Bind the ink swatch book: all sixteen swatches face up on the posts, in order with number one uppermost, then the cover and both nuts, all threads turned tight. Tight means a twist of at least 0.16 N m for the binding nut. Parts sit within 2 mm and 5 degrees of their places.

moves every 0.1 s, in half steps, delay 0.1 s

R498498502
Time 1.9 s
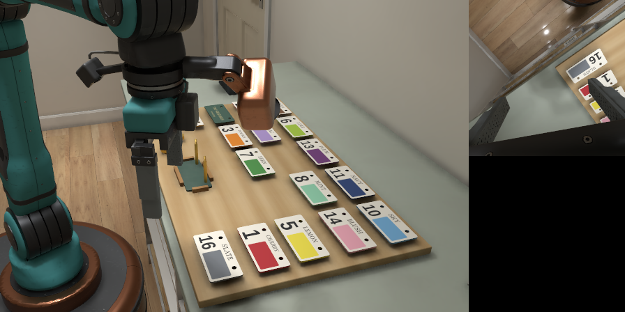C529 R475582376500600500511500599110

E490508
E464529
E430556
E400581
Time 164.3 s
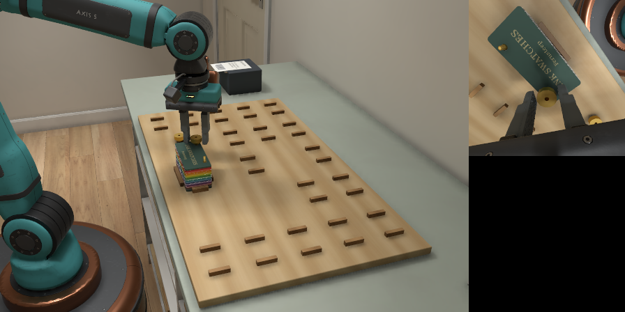C529 R476622483501600500400501499031

R498498500500358502500
R498498499500378500500
R498498499500420500500
hold
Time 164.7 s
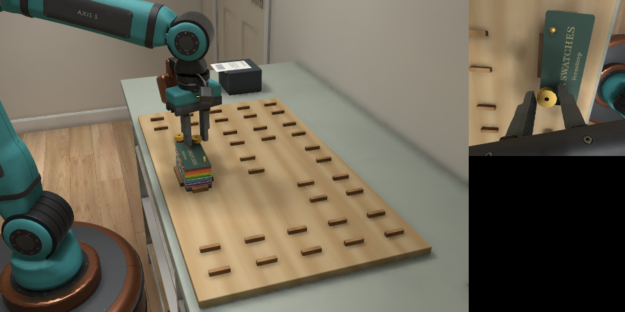C529 R476622483500600501427501432031

hold
R499498501500498500480
hold
hold
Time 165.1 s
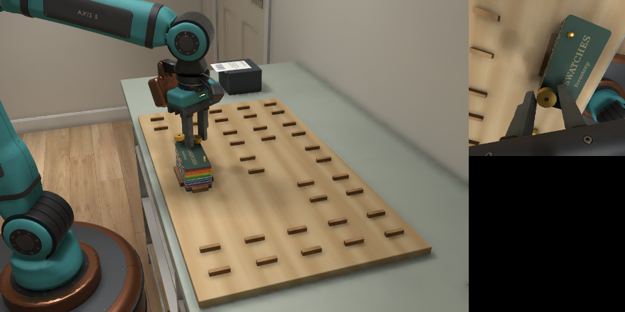C529 R476622482500600501434500425028

hold
R498498501500520500500
R498498501500560500500
R499498501500602500500
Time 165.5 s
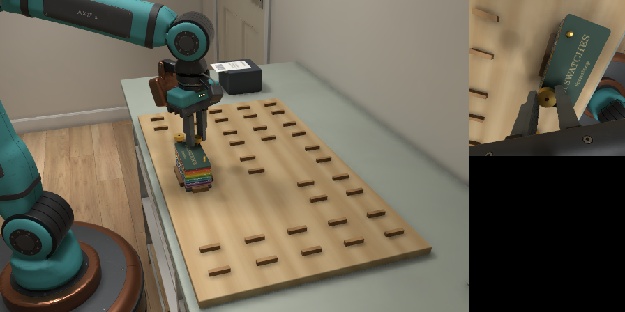C529 R476622483500600501431500428023

R499498501500628500500
R498498499500638500500
R498498499500640500500
R498498500500640498500
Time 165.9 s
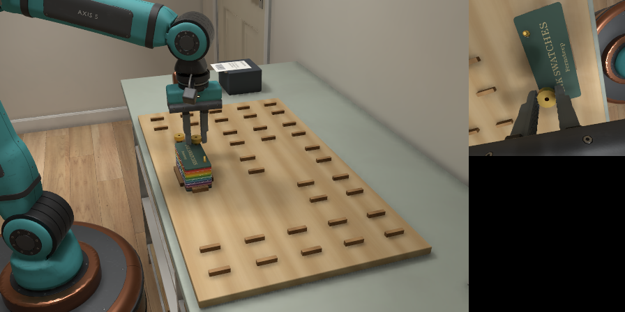C529 R476622483500600500400500497023

R498498500500640498500
R498498500500642500500
R498498501500642500500
R498498501500642500500
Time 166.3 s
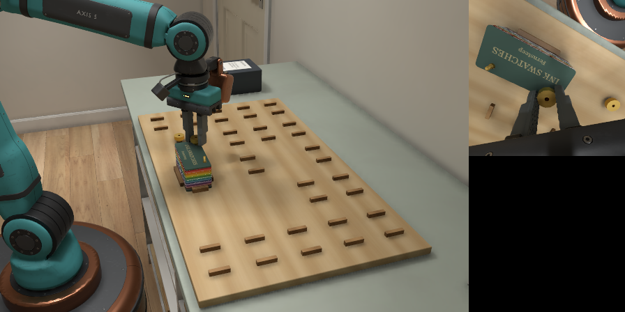C529 R476622483500600500428500569023

R497498500500640500500
R498498499500640500500
R498498499500640500500
R498498500500642500500
